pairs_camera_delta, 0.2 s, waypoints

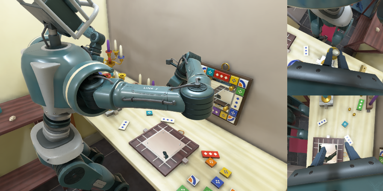R 117 -7 893, -37 64 67, 54 -44 72, 61. L -293 -96 985, -26 96 11, -84 -28 46, 16. Base. Camera 707, 1 -85 -53

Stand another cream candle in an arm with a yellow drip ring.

R: position x=+0 y=+0 z=+0 | L: position x=+4 y=-3 z=+3 rotation rx=-2.0 ry=-1.2 rz=+1.8 grip=-4 | base forward=+0 left=+0 turn_left=+0.0
